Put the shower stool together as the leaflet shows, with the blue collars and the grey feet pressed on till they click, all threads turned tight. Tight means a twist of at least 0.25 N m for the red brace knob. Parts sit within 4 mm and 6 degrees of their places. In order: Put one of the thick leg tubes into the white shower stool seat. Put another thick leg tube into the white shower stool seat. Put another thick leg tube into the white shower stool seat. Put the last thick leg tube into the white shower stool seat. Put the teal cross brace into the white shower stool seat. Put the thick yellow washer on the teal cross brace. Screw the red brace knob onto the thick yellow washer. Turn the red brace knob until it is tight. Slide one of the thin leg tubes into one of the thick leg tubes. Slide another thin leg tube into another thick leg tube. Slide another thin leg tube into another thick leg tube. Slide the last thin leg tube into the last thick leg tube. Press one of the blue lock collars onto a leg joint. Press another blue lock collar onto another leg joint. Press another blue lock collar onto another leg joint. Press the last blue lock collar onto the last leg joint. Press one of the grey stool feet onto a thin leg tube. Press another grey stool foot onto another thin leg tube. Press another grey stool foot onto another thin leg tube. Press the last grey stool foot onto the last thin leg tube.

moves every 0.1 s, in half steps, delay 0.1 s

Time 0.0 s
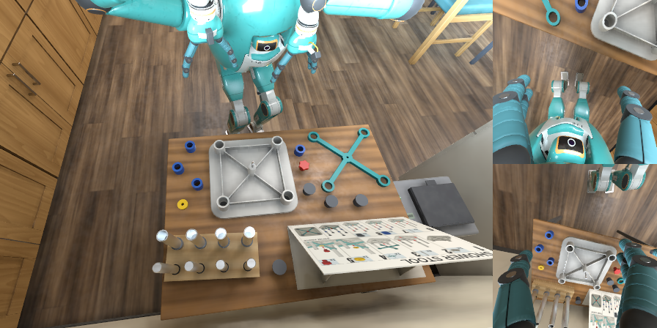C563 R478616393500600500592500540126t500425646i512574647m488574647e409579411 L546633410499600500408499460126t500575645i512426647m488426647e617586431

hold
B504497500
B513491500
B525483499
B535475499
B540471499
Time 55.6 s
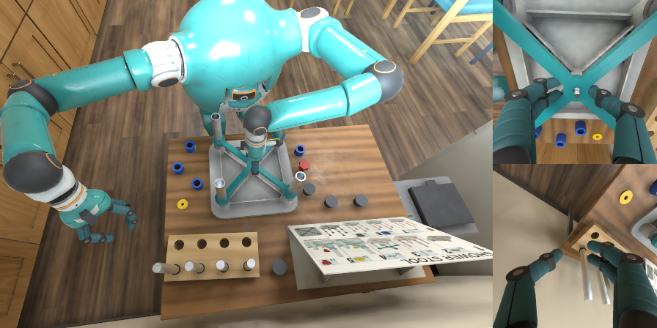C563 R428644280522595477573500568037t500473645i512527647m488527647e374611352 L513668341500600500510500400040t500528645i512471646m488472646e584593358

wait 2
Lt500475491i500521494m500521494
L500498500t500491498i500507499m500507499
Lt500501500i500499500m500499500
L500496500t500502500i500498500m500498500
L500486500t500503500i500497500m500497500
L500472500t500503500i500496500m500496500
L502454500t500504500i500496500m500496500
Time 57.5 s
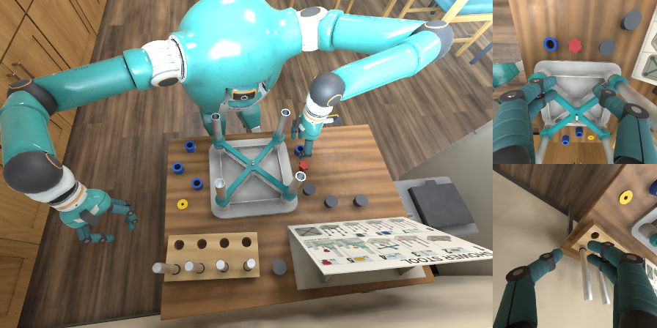C563 R428644280522595477573500568037t500473645i512527647m488527647e374611352 L552646347499600500510500400054t500536646i512465647m488465647e617584385

L625496519e557508603
L625496519e545502604
L621494520
L613494520
L603496517
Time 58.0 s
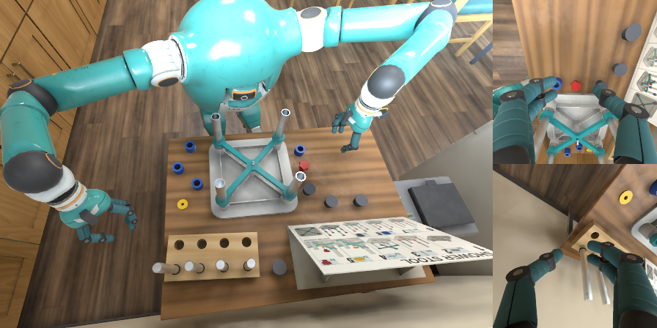C563 R428644280522595477573500568037t500473645i512527647m488527647e374611352 L585645353499600499510499400054t500536646i512465647m488465647e631587413

L581498512
L559498509
L540498506
L528498505
L514498501
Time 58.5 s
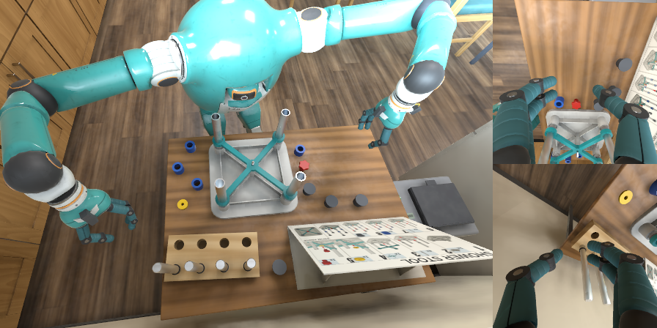C563 R428644280522595477573500568037t500473645i512527647m488527647e374611352 L605644356499600499510499400054t500536646i512465647m488465647e634589426

L506500500
hold
L500500500
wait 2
B500500495
B500500482
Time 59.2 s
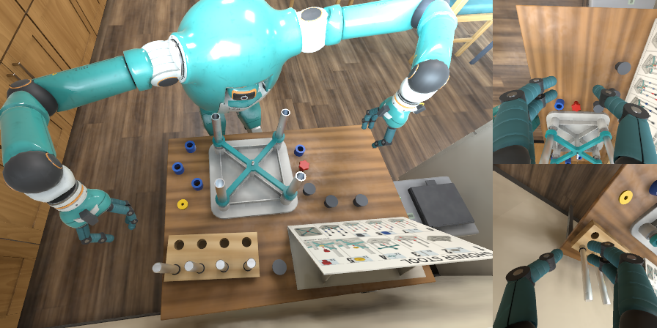C563 R428644280522595477573500568037t500473645i512527647m488527647e374611352 L607644357500600499510499400054t500536646i512465647m488465647e634589427

B500500465
B501499449
B501499440
B501499439
B501499444
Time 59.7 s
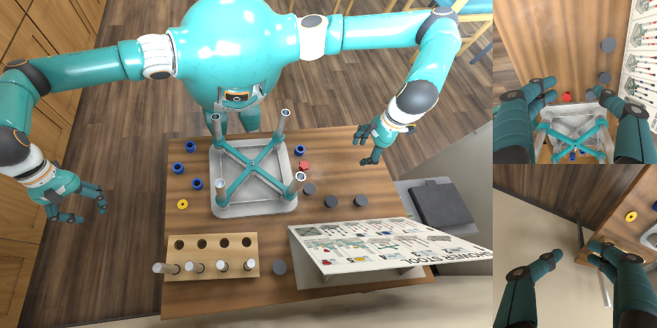C563 R403644293518595474584500555037t500473645i512527647m488527647e364611369 L593644338500600500493500400054t500536646i512465647m488465647e632589407

B501499456
B501500473
hold
hold
hold
